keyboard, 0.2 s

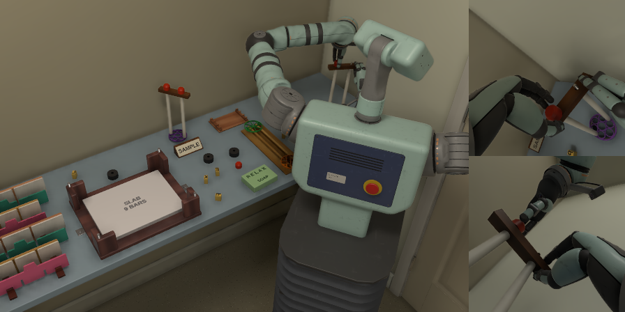R 450 1022 1672, -8 0 100, 0 -100 0, 2, tips 13 28 104, 13 47 106, 5 38 53. L 379 999 1662, 1 100 0, 0 0 -100, 32, tips 13 -17 104, 20 -61 105, 5 -61 106. Base. Camera 1221, 0 66 75, 100 0 0

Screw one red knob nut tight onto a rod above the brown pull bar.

R> x2 L> d1 q20 j1
